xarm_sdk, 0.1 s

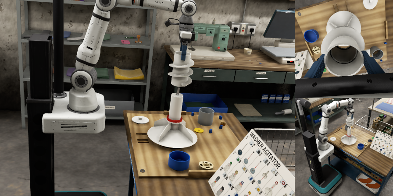R 519 -102 469, 0 0 -100, 16 99 0, 77. Base. Camera 88 -1752 917, 16 91 -37, 99 -13 9
arm.set_servo_cartesian([519.1, -101.5, 468.5, 179.9, -0.2, 170.8])
arm.set_gripper_position(593)
base.move(0.0, 0.0, 0.0)

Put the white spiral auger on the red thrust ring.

arm.set_servo_cartesian([517.9, -101.3, 450.3, 179.9, -0.2, 170.8])
arm.set_gripper_position(523)
base.move(0.1, 0.0, 0.0)
